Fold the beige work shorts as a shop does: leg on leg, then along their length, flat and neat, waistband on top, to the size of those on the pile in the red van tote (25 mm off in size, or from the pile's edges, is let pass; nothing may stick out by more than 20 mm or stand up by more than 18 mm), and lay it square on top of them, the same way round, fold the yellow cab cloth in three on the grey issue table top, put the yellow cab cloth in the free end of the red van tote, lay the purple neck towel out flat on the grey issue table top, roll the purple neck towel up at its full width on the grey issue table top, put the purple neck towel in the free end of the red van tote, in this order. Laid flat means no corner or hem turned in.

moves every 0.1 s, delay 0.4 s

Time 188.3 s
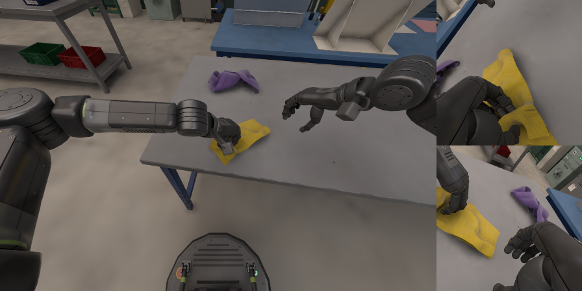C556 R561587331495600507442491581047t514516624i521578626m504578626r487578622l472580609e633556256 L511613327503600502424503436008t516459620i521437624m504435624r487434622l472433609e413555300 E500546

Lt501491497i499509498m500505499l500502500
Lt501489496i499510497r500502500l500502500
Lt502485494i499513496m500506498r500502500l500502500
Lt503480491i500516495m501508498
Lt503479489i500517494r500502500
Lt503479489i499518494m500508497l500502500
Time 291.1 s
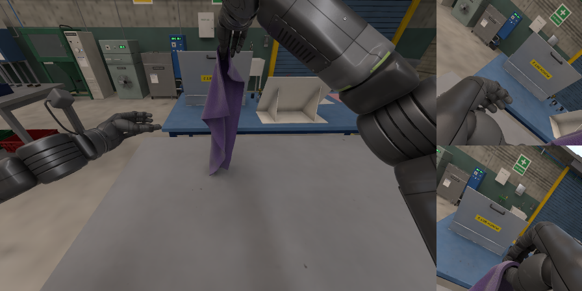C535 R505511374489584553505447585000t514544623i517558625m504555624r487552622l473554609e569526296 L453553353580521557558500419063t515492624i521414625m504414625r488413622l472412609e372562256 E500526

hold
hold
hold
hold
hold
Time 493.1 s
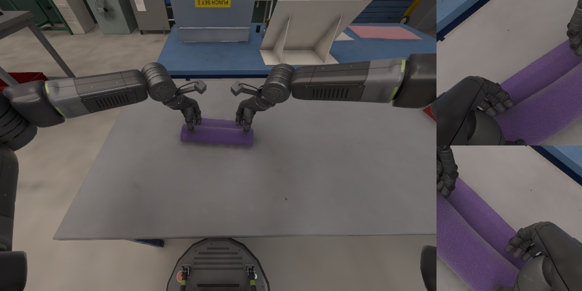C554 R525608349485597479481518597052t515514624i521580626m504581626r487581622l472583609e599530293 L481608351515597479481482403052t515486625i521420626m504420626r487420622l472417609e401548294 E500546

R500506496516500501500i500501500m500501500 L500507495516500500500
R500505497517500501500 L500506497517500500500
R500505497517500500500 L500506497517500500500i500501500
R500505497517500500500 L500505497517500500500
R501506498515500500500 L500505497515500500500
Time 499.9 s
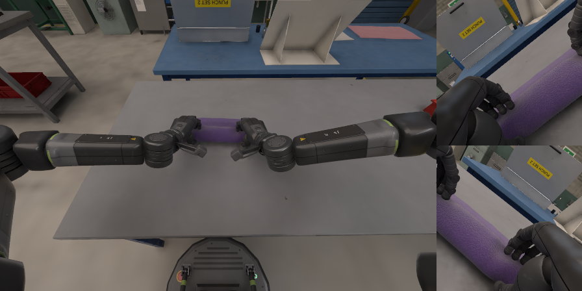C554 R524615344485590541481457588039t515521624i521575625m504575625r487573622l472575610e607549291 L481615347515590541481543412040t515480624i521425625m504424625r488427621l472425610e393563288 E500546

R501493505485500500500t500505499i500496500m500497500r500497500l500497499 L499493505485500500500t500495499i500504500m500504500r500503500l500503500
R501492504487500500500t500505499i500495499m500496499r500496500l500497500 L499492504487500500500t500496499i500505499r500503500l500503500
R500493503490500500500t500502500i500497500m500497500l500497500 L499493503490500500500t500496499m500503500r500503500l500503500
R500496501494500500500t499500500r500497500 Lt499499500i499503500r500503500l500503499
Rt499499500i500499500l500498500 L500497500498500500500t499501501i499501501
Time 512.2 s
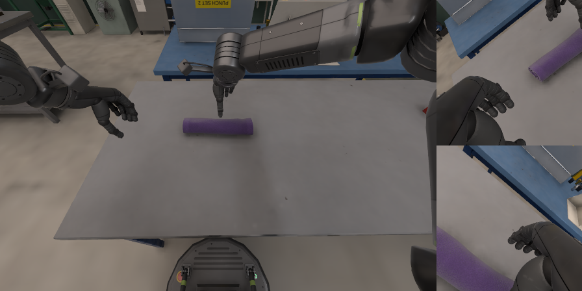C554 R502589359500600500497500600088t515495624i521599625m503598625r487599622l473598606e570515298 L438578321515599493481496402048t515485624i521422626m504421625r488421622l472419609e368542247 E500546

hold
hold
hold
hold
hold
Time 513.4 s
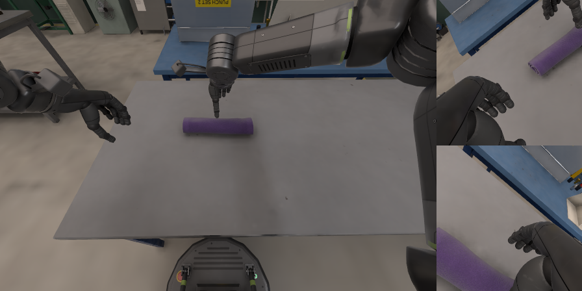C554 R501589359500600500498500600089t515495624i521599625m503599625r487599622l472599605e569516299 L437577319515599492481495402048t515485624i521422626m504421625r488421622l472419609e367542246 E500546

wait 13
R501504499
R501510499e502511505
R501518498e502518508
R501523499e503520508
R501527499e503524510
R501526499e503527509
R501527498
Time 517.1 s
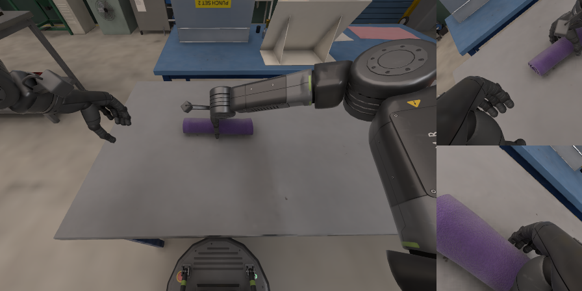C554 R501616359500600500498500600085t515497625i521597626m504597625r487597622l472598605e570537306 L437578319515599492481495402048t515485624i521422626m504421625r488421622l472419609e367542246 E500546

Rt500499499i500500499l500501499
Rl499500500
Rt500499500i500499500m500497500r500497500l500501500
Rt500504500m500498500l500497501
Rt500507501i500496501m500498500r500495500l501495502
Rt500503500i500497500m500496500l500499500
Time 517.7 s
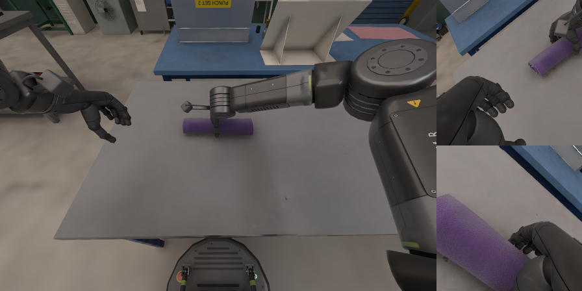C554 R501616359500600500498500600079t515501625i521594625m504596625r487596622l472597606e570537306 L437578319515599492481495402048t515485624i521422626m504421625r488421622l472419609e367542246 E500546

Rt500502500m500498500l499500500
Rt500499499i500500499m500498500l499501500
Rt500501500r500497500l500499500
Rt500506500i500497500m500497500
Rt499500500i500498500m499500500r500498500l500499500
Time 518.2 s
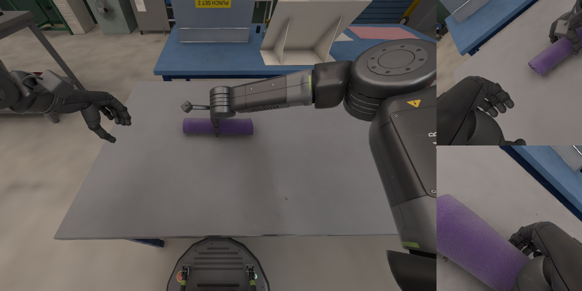C554 R501616359500600500498500600071t515505625i521590626m504592625r488591621l473591608e570537306 L437578319515599492481495402048t515485624i521422626m504421625r488421622l472419609e367542246 E500546

Rt500504500i500496501m500499500r500496500l500496500
Rt500501500i500497500m500498500r500498500l500498501
Rt500501500i500499500m500499500r500496500l500497500
Rt500505500i500497500m500498500r500497500l500497500
Rt500507500i500496500m500498500r500497500
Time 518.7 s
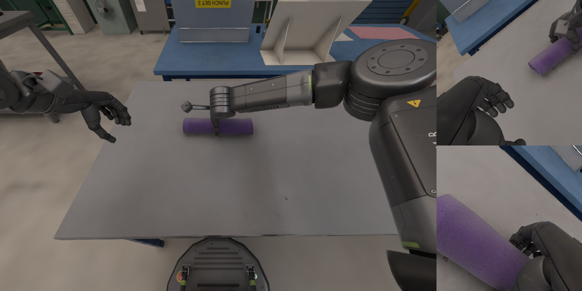C554 R501616359500600500498500600067t515507625i521588625m504590625r488587621l473588609e570537306 L437578319515599492481495402048t515485624i521422626m504421625r488421622l472419609e367542246 E500546

Rm500497500r500498500l500498500
Rt500506500i500496500m500496500r500497500l500497500
Rt500505500i500496500m500496500r500496500l500496500
Rt500505499i500495500m500496500r500495500l500496500
Rt500505499i500495500m500496500r500495500l500496500
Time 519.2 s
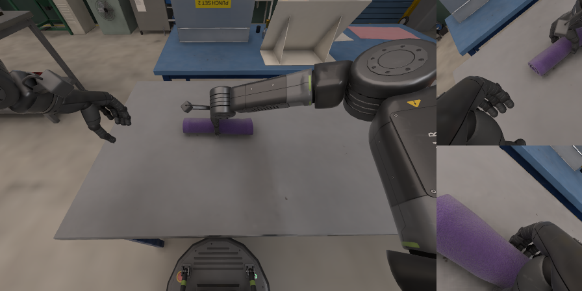C554 R501616359500600500498500600056t515514625i521583625m504587625r488583622l473584609e570537306 L437578319515599492481495402048t515485624i521422626m504421625r488421622l472419609e367542246 E500546

Rt500505499i500495499m500496499r500496500l500496500
Rt500504500i500495500m500496500r500496500l500497500
Rt500504500i500496500m500497500l500497500
Rt500504500i500496500m500497500r500497500l500497500
Rt500504500i500496500m500497500r500496500l500497500
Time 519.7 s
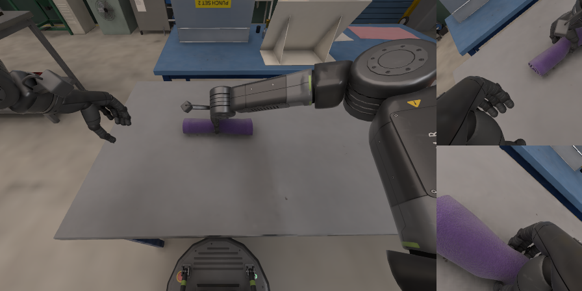C554 R501616359500600500498500600043t515520624i521577625m504580625r488576622l473578609e570537306 L437578319515599492481495402048t515485624i521422626m504421625r488421622l472419609e367542246 E500546

Rt500504500i500496500m500497500r500496500l500497500
Rt500504499i500496499m500497500r500496500l500497500
Rm500497500r500496500l500496500
Rt500501500i500498500
Rt500499500
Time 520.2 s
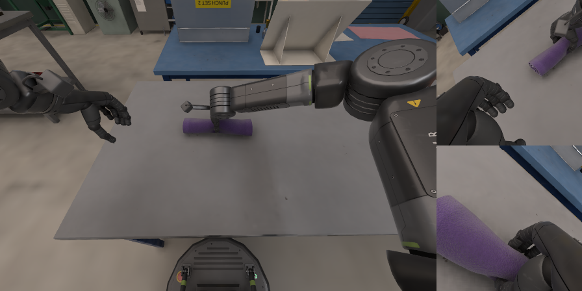C554 R501616359500600500498500600034t515525624i521572625m504575625r488571622l473573609e570537306 L437578319515599492481495402048t515485624i521422626m504421625r488421622l472419609e367542246 E500546

Ri500499500
Rr500498500l500499500
hold
R501498499
R501495499t500500501
R501492499
R501489499
R501487499
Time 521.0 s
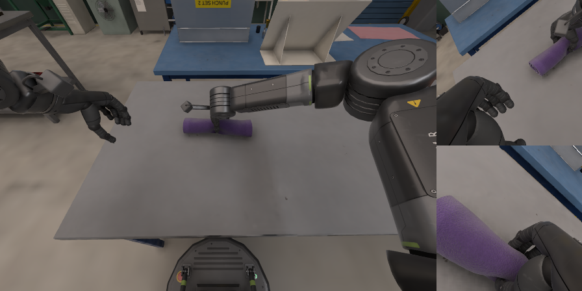C554 R501616359500600500498500600032t515524624i521570625m504572625r488567622l472569609e570537306 L437578319515599492481495402048t515485624i521422626m504421625r488421622l472419609e367542246 E500546

R501485500l500499500
R501485500m500499500r500499500
R501486499
R501487499
R501489499
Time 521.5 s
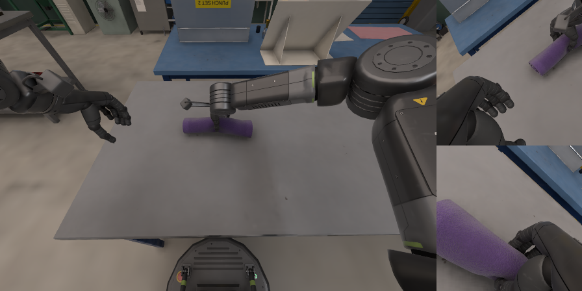C554 R501612359500600500498500600032t515524625i521570625m504572625r488566622l472568609e571535305 L437578319515599492481495402048t515485624i521422626m504421625r488421622l472419609e367542246 E500546

R501492500
R500495499
hold
hold
R501499499
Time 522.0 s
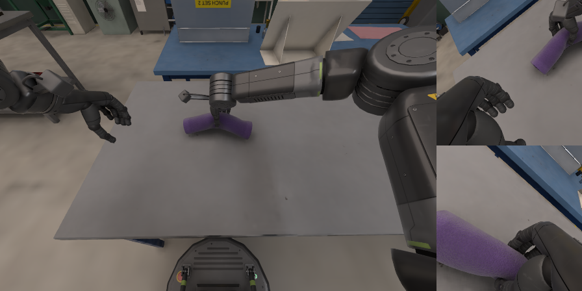C554 R501607359500600500499500600032t515524625i521570625m504572625r488566622l472568609e571532304 L437578319515599492481495402048t515485624i521422626m504421625r488421622l472419609e367542246 E500546

hold
R501501499
R501504499
R501507499
R501510499
R501511499
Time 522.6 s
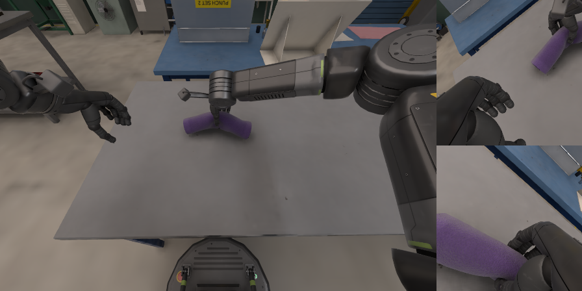C554 R501606359500600500498500600032t515524625i521570625m504572625r488566622l472568609e571532304 L437578319515599492481495402048t515485624i521422626m504421625r488421622l472419609e367542246 E500546

R501512499
R501511499
R501511499
R501509499
R501507499
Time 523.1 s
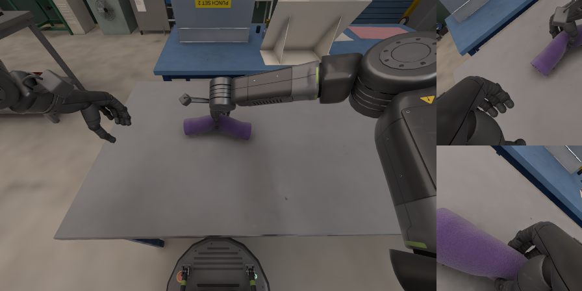C554 R501611359500600500498500600032t515524625i521570625m504572625r488566622l472568609e571535305 L437578319515599492481495402048t515485624i521422626m504421625r488421622l472419609e367542246 E500546

R501504499
hold
hold
hold
hold
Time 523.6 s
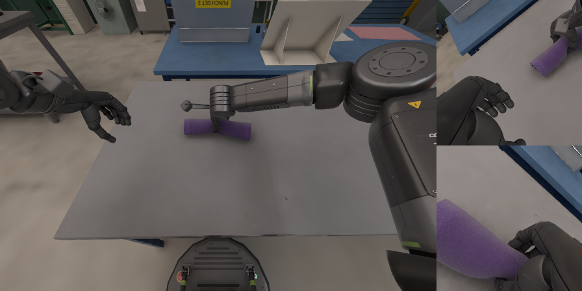C554 R501616359500600500498500600032t515524625i521570625m504572625r488566622l472568609e571538306 L437578319515599492481495402048t515485624i521422626m504421625r488421622l472419609e367542246 E500546

Rt500499499i500501500m500501500r500503500l500503500
Rt500496499i500503500m500502500r500507500l500507500
Rt500496500i500504500m500503500r500508500l500509500
Rt500496500m500502500l500506500
Rt500498500
Rt500497500i500503500m500503500r500504500l500503500
hold
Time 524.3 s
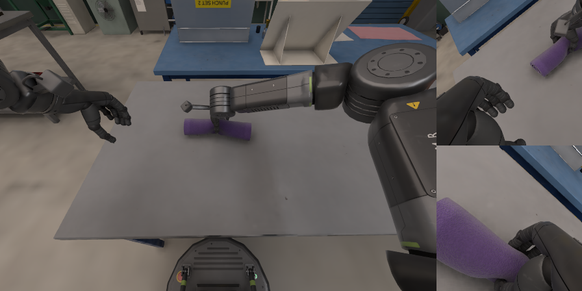C554 R501616359500600500498500600038t515521624i521573625m504574625r488572622l472574609e571538306 L437578319515599492481495402048t515485624i521422626m504421625r488421622l472419609e367542246 E500546

Rm500502500
hold
Rt500497500i500502500m500502500r500503500l500503500
hold
Rm500502500
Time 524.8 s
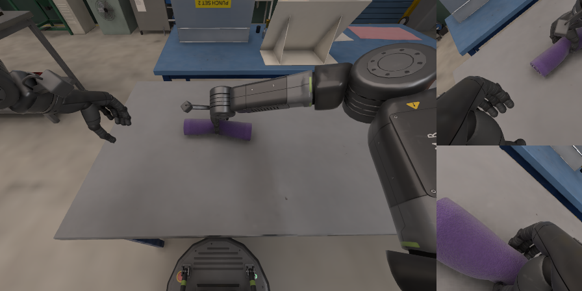C554 R501616359500600500498500600045t515517624i521577625m504577625r488578622l472579609e571538306 L437578319515599492481495402048t515485624i521422626m504421625r488421622l472419609e367542246 E500546

hold
Rt500497500i500503500m500503500r500502500l500503500
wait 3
Rt500497500i500503500m500503500r500503500l501502500
hold
hold
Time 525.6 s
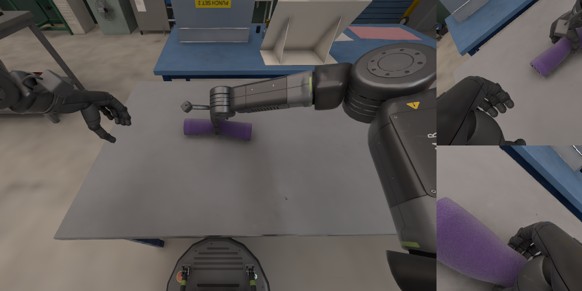C554 R501616359500600500498500600055t515512624i521581625m504582625r488582622l472585609e571538306 L437578319515599492481495402048t515485624i521422626m504421625r488421622l472419609e367542246 E500546

hold
Rt500497500i500503500m500503500r500503500l500503500
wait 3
R501498500t500497500i500503500m500503500r500503500l500502499
hold
R501497499t500496500i500504500m500504500r500504500l500503499
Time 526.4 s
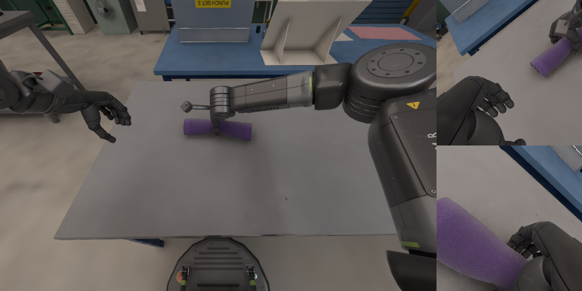C554 R501616359500600500498500600065t515507624i521587625m504587625r488587622l473590609e571538306 L437578319515599492481495402048t515485624i521422626m504421625r488421622l472419609e367542246 E500546

R501496499t500497500i500503500m500503500r500503500
R501495499t500496500i500504500m500503500r500504500l500503499
R501495499t500496500i500504500m500503500r500504500l500503499
R501495499t500496500m500504500r500504500l500503499
R501496499i500502500l500503499
R501496499
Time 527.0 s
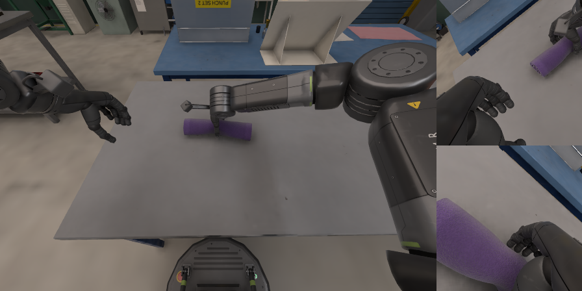C554 R501615359500600500498500600074t515503624i521591625m504592625r487592622l473593608e571538306 L437578319515599492481495402048t515485624i521422626m504421625r488421622l472419609e367542246 E500546

R501498499
hold
hold
hold
R501494499t500499500i500501500 L505500504i500499500r500499500l500499500
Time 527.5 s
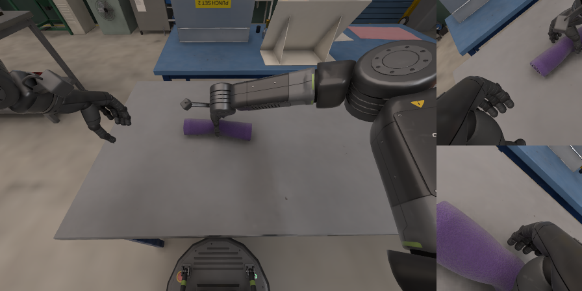C554 R501614359500600500499500600083t515498624i521595625m504596625r487596622l473596606e571537305 L437578319515599492481495402048t515485624i521422626m504421625r488421622l472419609e367542246 E500546

R501489499m500501500r500501500e499493499 L509502509501500500500t500502500i500498500m500498500r500498500l500498500
R501483500e499489498 L514506516i500498500r500498500l500498500
R501480499t500499500i500501500m500502500r500502500l500502499e500487497 L518508520t500502500i500498500m500498500r500498500l500498500
R501478499 L521509523t500502500i500498500m500498500r500498500l500498500
R502481499t500499500i500501500 L522509523501500500500t500502500i500498500m500498500r500498500l500498500
R502484499 L521510522t500503500i500497500m500497500r500497500l500497500
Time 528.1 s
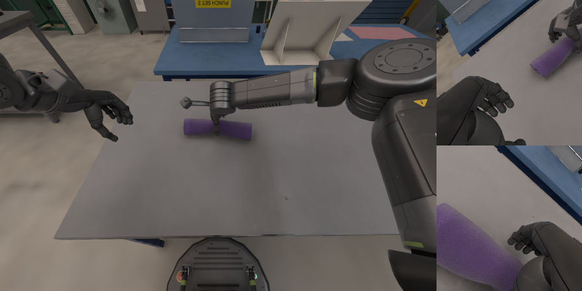C554 R501611359500600500499500600084t515497624i521596625m504596625r487597622l473596606e571535305 L438578321515599493481496402050t515486624i521421625m504420625r488420622l472418609e369541250 E500546

R504487499500499501500i500501500l499502499 L521509522
R508489498500497502500 L521510521501500500500t500504500i500496500m500497500r500496500l501499500
R514491497500496503500t501499500m500501500r500501499 L522511522t500502500i500498500r500498500l500498500
R520492497500496504500l500503499 L522511521t500504500i500496500m500496500r500496500l500497500
R524493496499496504500r500501500 L522511521502500500500i500498500m500498500r500498500
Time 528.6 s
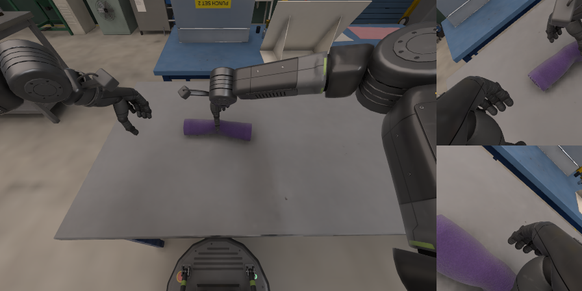C554 R502603359500600500498500600087t514496624i521598625m504598625r487598622l473597606e573531304 L448584333515599493481496402057t515489624i521417626m504417625r487417622l472414609e375537263 E500546

R526494496499496504500e530499490 L522511520t500505500i500496500m500496500r500496500l500497499
R524495495499495504500e529499489 L523511519t501503500
R522497495500496504500 L524511518t501505500i500495500m500495500r500495500l500496498e519500523
R520498495500496504500 L525511517t500503500i500497500m500497500r500497500l500498499e521500523
R519498495500497503500 L526509516501500500500t500505500i500495500m500495500r500495500l500497499e522499522
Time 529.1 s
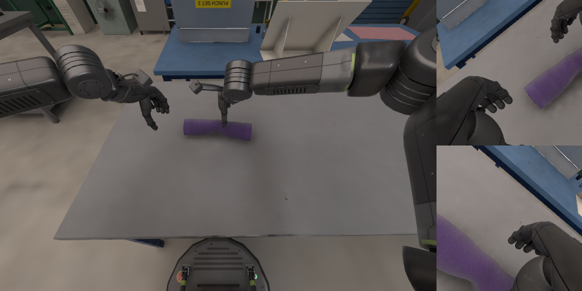C554 R509600358495600499492501600089t515495624i521598625m504599625r487600622l472599605e585530300 L458589343515599495480498402066t514494624i521413626m504413625r487412622l472410609e383537276 E500546

R517499494499497503500 L527509515t500503500i500497500m500497500r500497500l501499500
R515500494499497503500 L528510514501500500500t500505500i500495500m500495500r500495500l500497499
R514500495500497503500 L527509513t500503500i500497500r500497500l500497499
R512500496500497502500 L523507510t500504500i500497500m500496500r500496500l500496498
R508500496500498502500 L517504507501500500500t500502500i500498500
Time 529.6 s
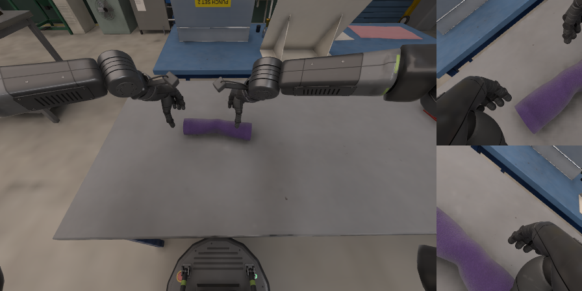C554 R519598355489599498486500599089t515495624i521598625m504599625r487600622l472599605e596530295 L469595352515599495480498402079t515500624i521406626m504406625r487406622l472406607e393537287 E500546

R504500497 L510501503
hold
hold
hold
hold
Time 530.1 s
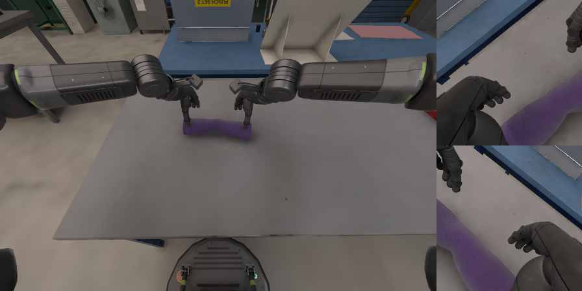C554 R524599353485599497481500598089t515495624i521598625m504599625r487600622l472599605e602532291 L480598357515599496480499402090t515505624i521401626m503401625r487401622l473403606e401538293 E500546

hold
R499499499 L499499499
hold
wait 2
R500503499 L500503499
R500508499 L500508499
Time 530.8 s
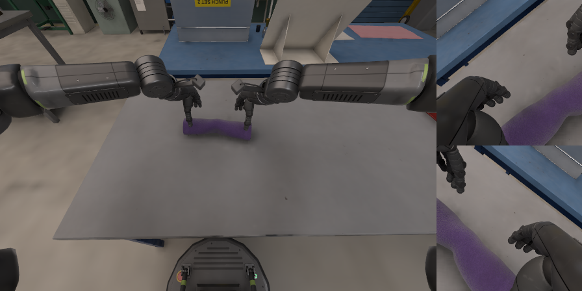C554 R524599353485599497481500598089t515495624i521598625m504599625r487600622l472599605e602532291 L480599358515599496480499402090t515505624i521401626m503401625r487400622l473403606e401538293 E500546

R500514498 L500514499
R500518498 L500518499e501507502
R500520497 L500521498e501509502
R500521497 L500521498e501510502
R499520498 L500520498e501511502
R499520498 L500520499e503510503
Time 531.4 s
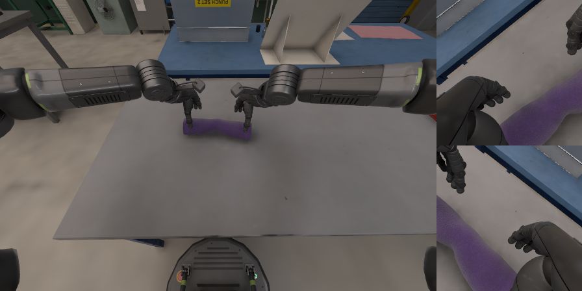C554 R524603353485599497481500598089t515495624i521598625m504599625r487600622l472599605e602535292 L480602358515599496480499402090t515505624i521401626m503401625r487400622l473403606e402541294 E500546

R500516498 L500516499
R500512498 L500512499
R500506499 L500506499
R500502499
hold
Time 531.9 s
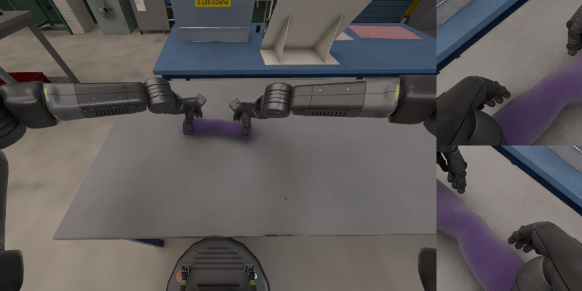C554 R523613353485599497481500598089t515495624i521598625m504599625r487600622l472599605e602540294 L480613357515599496480499402090t515505624i521401626m503401625r487400622l473403606e402545295 E500546

hold
Rt500501500i500499500m500499500r500499500l500499500 Lt500499500i500502500m501501500r500501500l499499499
Lt500496501i500501500
Rt500503500i500497500m500497500r500498500l500501500 Lt500498500i500501500m500502500l499500500
Rt500505501i500497501m500499500r500493500l500497502 Lt500499500m499500500r500504500
Rt500507501i500496501m500498500r500493500l500494503 Lt500496501i500502501m500501500
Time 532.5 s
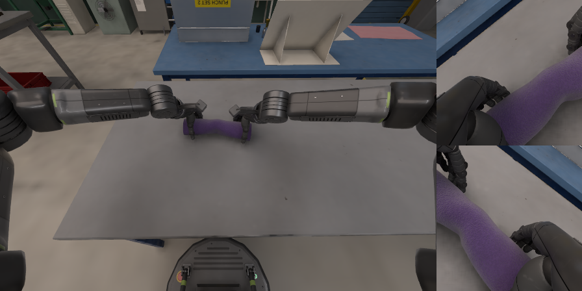C554 R524616352485599497481500598089t515495624i521598625m504599625r487600622l472599605e602542294 L480616357515599496480499402090t515505624i521401626m504401625r487400622l473403606e403547295 E500546

Rt500502500i500499500m500499500r500498500l500501499 Lt500500499i500501500m501500500
Rt500504500i500497500m500498500r500497500l499500500 Lt500497500i500501500m500501500l500498499
Rt500503500l500497501 Lt500497500i500501500m500501500
Rm500498500r500496500l500496502 Lt500501500i500500499m500502500
Ri500499500l500497501 Lt500499500i500499500m500501500
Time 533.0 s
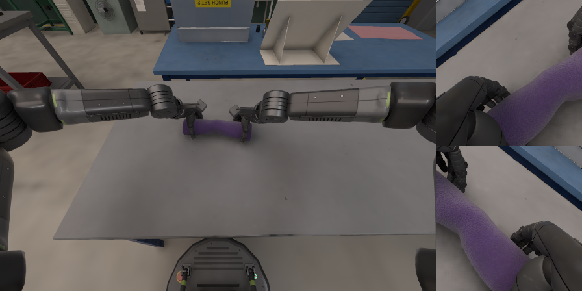C554 R524616352485599497481500598079t515501625i521594626m504596625r487592622l472595607e602542294 L480616357515599496480499402084t515501625i521403626m504403625r487404622l473406607e403547295 E500546

Rt500501500i500498500m500498500r500498500 Lt500496500i500501500m500501500r500503500l499500500
Rt500503500l500499500 Lt500498500i500504500m500504500
Ri500498500m500498500r500499500 Lt500499500i500502500m500501500
Ri500498500r500498500l500499500 Lt500501500m500501500
Rt500502500i500498500m500498500l500498500 Lt500498500i500503500m500504500r500503500l500501500
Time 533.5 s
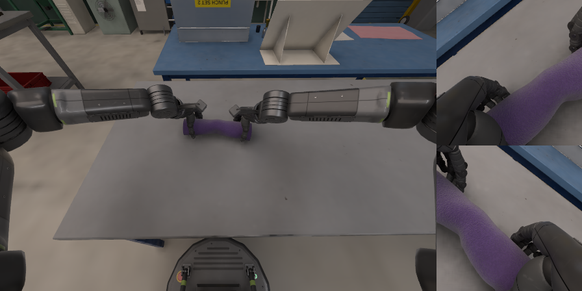C554 R524616352485599497481500598074t515504625i521592626m504594625r487589622l473590609e602542294 L480616357515599496480499402081t515500625i521403626m504404625r487405622l473406607e403547295 E500546

Rt500503500i500497500m500498500r500498500
Rm500498500r500498500
Rt500503500i500498500m500498500r500498500l500499500 Lt500500499i500499500m500501500r500503500l499500500
Rt500501500i500498500m500498500r500497500l500498500 Lt500496500i500502500m500501500r500504500l499500500
Rm500498500l500498500 Lt500495500m500502500
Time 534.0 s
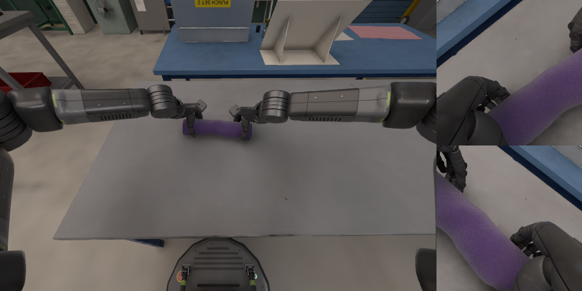C554 R524616352485599497481500598068t515507625i521589626m504591625r487587622l473588609e602542294 L480616357515599496480499402074t515497625i521408626m504408625r487409622l473410609e403547295 E500546

Rt500501500i500498500m500498500r500498500l500498500 Lt500495500i500503500m500503500r500503500l500500499
Rt500503500i500498500m500498500r500498500 Lt500496500i500503500m500503500r500503500l500500499
Ri500498500m500498500l500499500 Lt500497500i500503500m500503500r500503500l499500499
Rt500504500i500497500m500498500r500498500l500498500 Lt500496500i500504500m500503500r500504500l499500498
Rm500497500r500498500l500498500 Lt500496500m500503500l499500498
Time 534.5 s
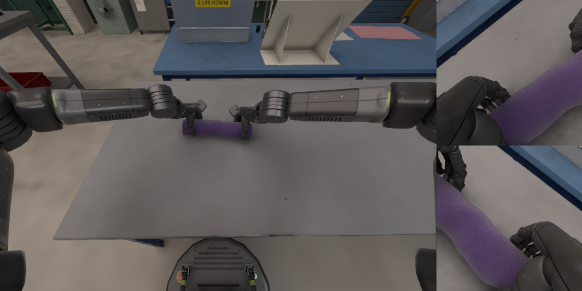C554 R524616352485599497481500598062t515510625i521585626m504588625r488583622l473585609e602542294 L480616357515599496480499402065t515492625i521411626m504412625r487414622l473415610e403547295 E500546

Rt500503500i500497500m500497500r500497500l500497500 Lt500496500i500503500m500503500r500504500l499501498
Rt500504499i500496499m500497500r500497500l500497500 Lt500496500i500503500m500504500r500504500l499502499
Rm500497500r500497500l500497500 Li500504500
Rt500504499i500496500m500496500r500496500l500497500 Lt500496500i500504500m500504500r500503500l500503500
Rt500504500i500497500m500496500r500496500l500497500 Lt500496499i500504499m500504499r500503500l500503500
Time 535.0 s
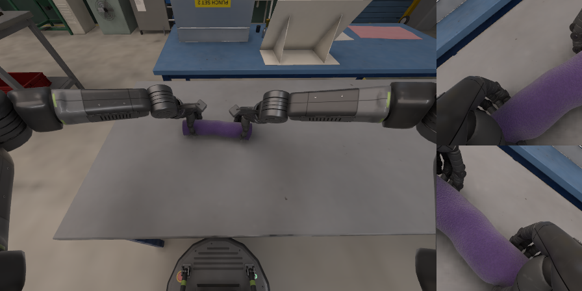C554 R524616352485599497481500598054t515514625i521582626m504584625r488580622l473582609e602542294 L480616357515599496480499402056t515487625i521416626m504416626r487419622l473418609e403547295 E500546

Ri500496500l500497500 Lt500496499i500503499r500504500
Rt500504500i500496500m500497500r500497500l500497500 Lt500496500i500503500m500504500r500504500l500503500
Ri500496500m500497500r500497500l500497500 Li500503500
Rr500496500l500497500 Lt500496500m500503500r500503500l500503500
Rm500498500l500497500 Li500503500m500503500r500503500l500503500
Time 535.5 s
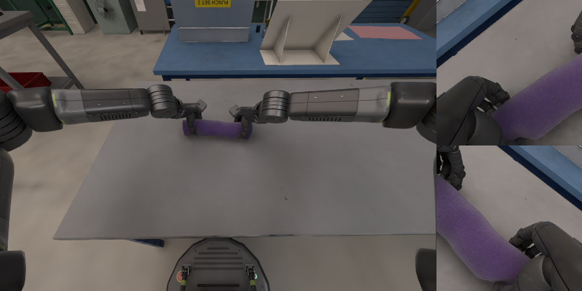C554 R524616352485599497481500598044t516519624i521577625m504579625r488575622l473577609e602542294 L480616357515599496480499402046t516482624i521421625m504421625r487424622l472423609e403547295 E500546

Rr500497500 Lr500503500
Rt499501500l500498500 Lt499498500r500503499
Rm500499500 Lt499499500m500502500l500502500
Rr500498500 Lr500502500
Lr500502500
